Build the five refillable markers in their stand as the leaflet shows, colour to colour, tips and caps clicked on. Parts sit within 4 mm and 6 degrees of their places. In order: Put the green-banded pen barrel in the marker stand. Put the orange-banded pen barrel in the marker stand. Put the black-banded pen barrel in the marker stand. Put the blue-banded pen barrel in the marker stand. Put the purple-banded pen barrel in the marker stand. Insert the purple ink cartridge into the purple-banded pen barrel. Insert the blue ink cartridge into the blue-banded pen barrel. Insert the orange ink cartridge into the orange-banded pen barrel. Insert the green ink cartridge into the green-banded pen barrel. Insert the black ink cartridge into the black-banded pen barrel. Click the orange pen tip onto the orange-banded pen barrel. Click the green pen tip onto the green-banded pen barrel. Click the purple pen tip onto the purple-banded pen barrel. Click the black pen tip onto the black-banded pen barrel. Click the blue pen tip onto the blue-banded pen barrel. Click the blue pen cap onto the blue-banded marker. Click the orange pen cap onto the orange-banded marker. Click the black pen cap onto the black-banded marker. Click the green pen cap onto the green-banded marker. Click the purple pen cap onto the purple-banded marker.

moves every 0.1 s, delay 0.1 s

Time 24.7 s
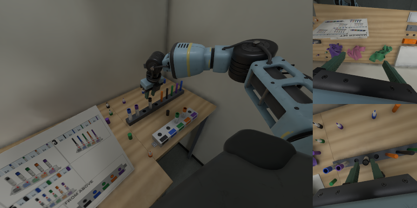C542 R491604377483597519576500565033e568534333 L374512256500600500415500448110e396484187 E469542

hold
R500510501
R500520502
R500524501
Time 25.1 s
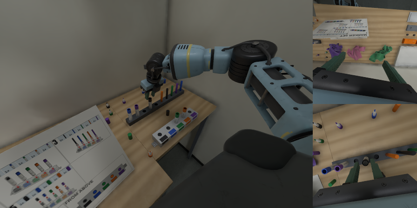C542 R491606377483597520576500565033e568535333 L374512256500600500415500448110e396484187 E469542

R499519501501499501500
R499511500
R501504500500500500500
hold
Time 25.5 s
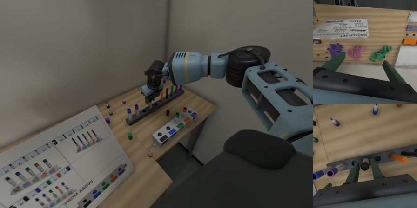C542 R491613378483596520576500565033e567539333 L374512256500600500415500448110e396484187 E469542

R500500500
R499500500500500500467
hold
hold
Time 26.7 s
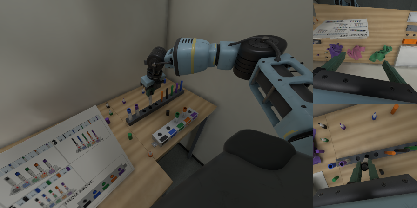C542 R493595371483596520576500565019e573530332 L375512256500600500415500448110e396484187 E469542

R513494452e526491493
R514507449
R514511448
R513511448
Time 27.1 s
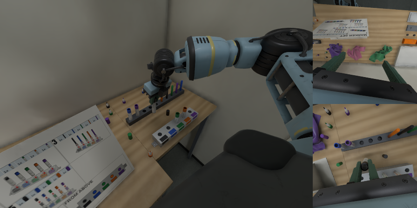C542 R498595352483596520576500565019e581527329 L375512256500600500415500448110e396484187 E469542

R513512450e514500496
R512513454
R508514466499500500500
R505514480
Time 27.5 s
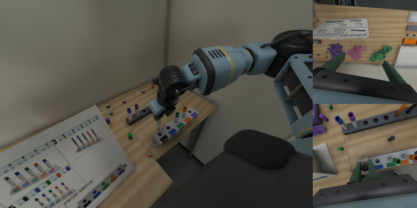C542 R503600332483596520576500565019e587528328 L375512256500600500415500448110e396484187 E469542

R502509492
hold
hold
R501504500
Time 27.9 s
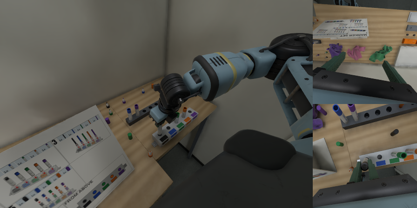C542 R504603329483597519576501565019e587530328 L375512256500600500415500448110e396484187 E469542

R501508500
R501512500
R500514500
R500518501
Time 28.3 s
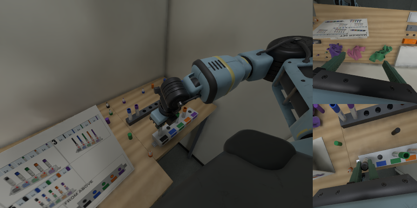C542 R504606329483597519576500565019e587531328 L375512256500600500415500448110e396484187 E469542

R500520500e495507502
R500513500 Le500499499
R500505500
Re500500500
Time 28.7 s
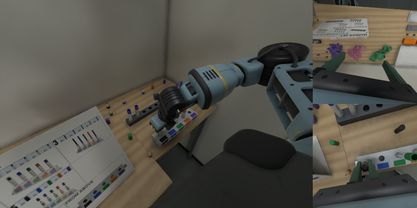C542 R504613329483596520576500565019e586535329 L374513256500600500415500448110e395484187 E469542

hold
R500502500
R500502500500500500514
hold
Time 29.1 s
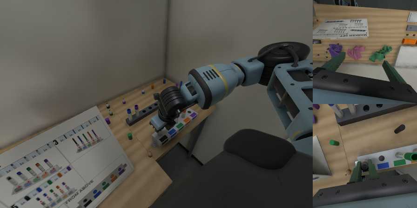C542 R504614329483596520576500565021e585535330 L374513257500600500415500448110e395484187 E469542

hold
hold
R500497500
R499489500
R496480503
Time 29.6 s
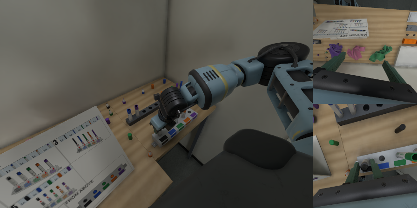C542 R504613329483596520576500565033e586535329 L374513257500600500415500448110e395484187 E469542

R482479512
R468483522
R459489527e461492509
R457492528e458493506
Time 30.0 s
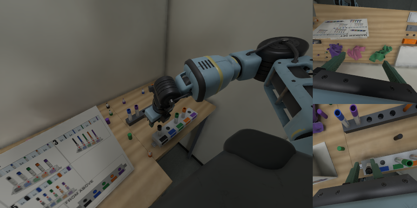C542 R495605336482596520576501565033e576531331 L374513257500600500415500448110e395485187 E469542

R457493528e458496505
R457493529
R458495528500501500500
R461498526
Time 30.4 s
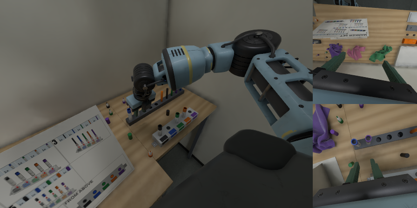C542 R476602348483597519576500565033e558530332 L375512256500600500415500448110e396484187 E469542

R472502519
R484507511
R493506505
hold
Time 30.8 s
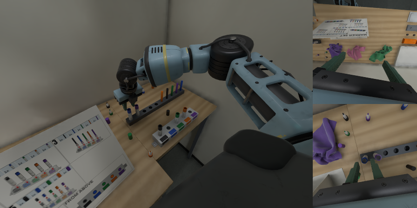C542 R466603354483597519576500565033e549533332 L375512256500600500415500448110e396484187 E469542

R500500501
hold
R500502501
R500510501500499500500
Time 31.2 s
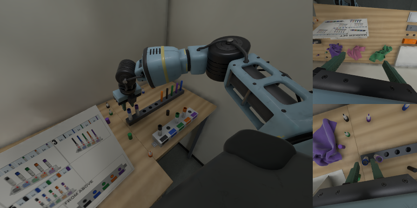C542 R465603355483597520576500565033e549533332 L375512256500600500415500448110e396484187 E469542

R499520501
R499523501
R500520500
R500511500
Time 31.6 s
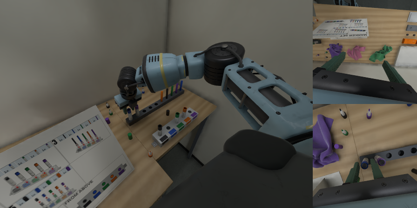C542 R465612355483597519576500565033e548537332 L375512256500600500415500448110e396484187 E469542

hold
hold
R500500500500500500467
hold
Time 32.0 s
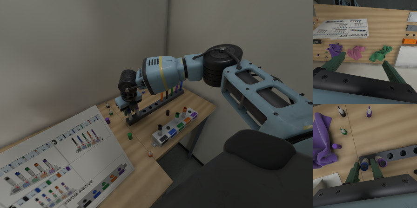C542 R465613355483597519576500565032e548538332 L375512256500600500415500448110e396484187 E469542

hold
hold
R500498500
R500488500e500490499
R502475499
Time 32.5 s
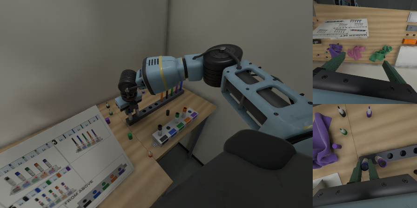C542 R465612355483597519576500565019e548536332 L375512256500600500415500448110e396484187 E469542

R509464496
R519461493
R534469489
R546483485500500499500
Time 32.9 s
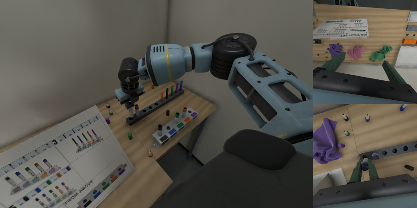C542 R471597353483596520576500565019e558528332 L375512256500600500415500448110e396484187 E469542

R551495483
R552502483e551499494
R553505482e551502491
R552505483e552505488
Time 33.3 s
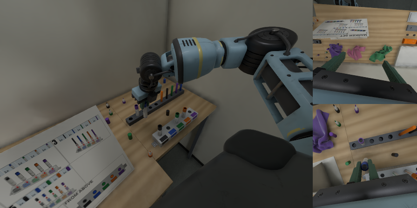C542 R489595347483596520576500565019e574527331 L375512256500600500415500448110e396484187 E469542

R551509483e550508485
R546513484
R532516489
R516516495
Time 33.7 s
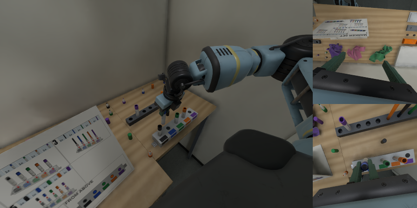C542 R512599339483597520576500565019e598532324 L374513256500600500415500448110e395484187 E469542

R506512498
hold
hold
R500500500
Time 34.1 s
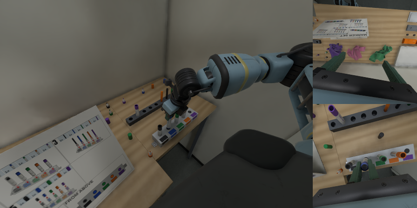C542 R515603338483597519576500565019e600534323 L374512256500600500415500448110e396484187 E469542

R500501500
R500504500
R500508501
R500512501
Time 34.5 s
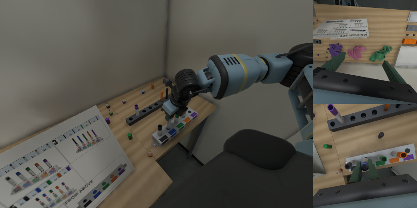C542 R515605338483597519576500565019e599534324 L374512256500600500415500448110e396484187 E469542

R500515500
R499518500
R499520500
R500513500e497502502
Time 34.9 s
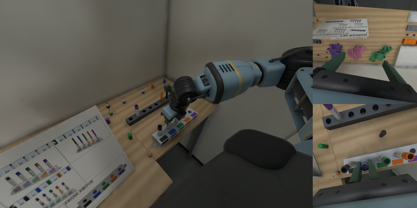C542 R515611338483597519576500565019e598536324 L374512256500600500415500448110e396484187 E469542

hold
R500502500
R500502500500500501500
hold
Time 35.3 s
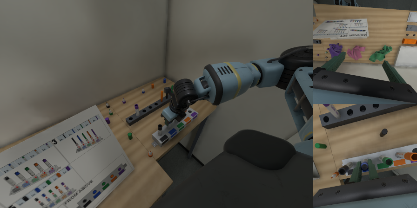C542 R515612338483597520576500565019e598536325 L375512256500600500415500448110e396484187 E469542

hold
R500502501500500500514
hold
hold
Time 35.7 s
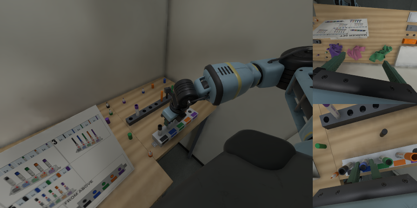C542 R515613338483597520576500565033e598536324 L375512256500600500415500448110e396484187 E469542

hold
R500498500
R499489500
R495479502
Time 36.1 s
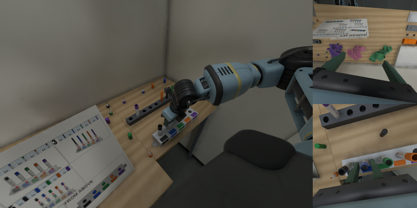C542 R515612338483597520576500565033e598536324 L375512256500600500415500448110e396484187 E469542

R481478511
R466484520
R457489525e456488515
R454492526e453490514
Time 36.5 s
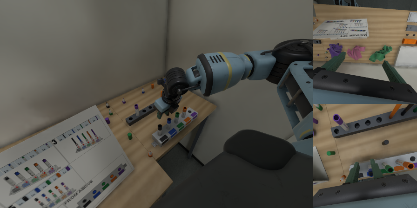C542 R505604344483597520576500565033e591533327 L375512256500600500415500448110e396484187 E469542

R454493526e453494511
R455495525
R456494525
R458496524
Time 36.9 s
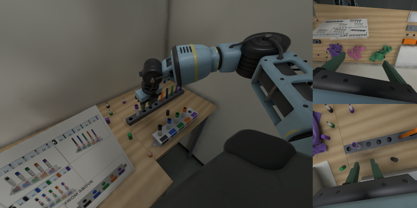C542 R486602355483597520576500565033e571530332 L375512256500600500415500448110e396484187 E469542

R470502518
R482507511
R493506505
R498502501500501501500
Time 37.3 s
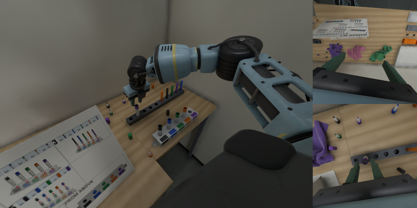C542 R474603362483597520576500565033e556533333 L375512256500600500415500448110e396484187 E469542

R500500500
hold
R500502501
R500511501
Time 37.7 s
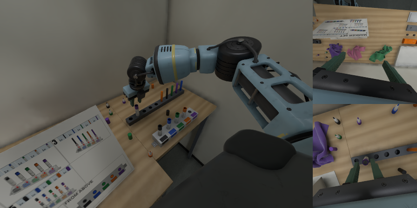C542 R474603362483596520576501565033e556533333 L375512256500600500415500448110e396484187 E469542

R500520501500499499500
R500523501
R500520501
R500511500
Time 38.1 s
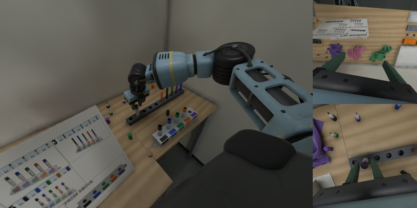C542 R474612363483597519576500565033e555538333 L375512256500600500415500448110e396484187 E469542

R500504500e497499500
hold
hold
R500500500500500500467
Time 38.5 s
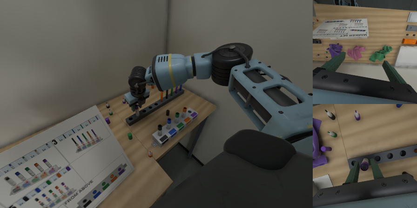C542 R474613363483597520576500565033e554537333 L375512256500600500415500448110e396484187 E469542

hold
hold
hold
R500498500
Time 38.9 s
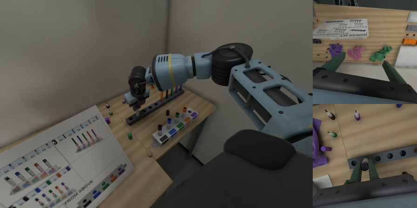C542 R474613363483597520576500565019e554537333 L375512256500600500415500448110e396484187 E469542

R501487500
R504476500
R520473501
R539477502
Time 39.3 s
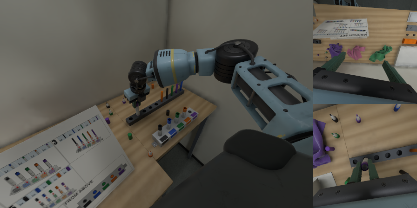C542 R477605363483597520576500565019e559533333 L375512256500600500415500448110e396484187 E469542

R551485503
R556493503e552495493
R557498503
R556499502
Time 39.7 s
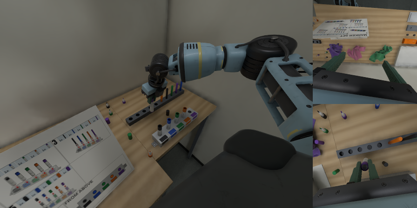C542 R500601364483596520576500565019e581532330 L375512256500600500415500448110e396484187 E469542

R557501502
R558499503500501500500
R558499503
R557500503e543509476
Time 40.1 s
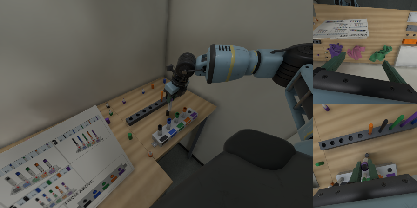C542 R525601365483596520576500565019e603536322 L374512256500600500415500448110e396484187 E469542

R555501503e539509475
R551502503e534511475
R539506502e524511481
R524508501e514507488
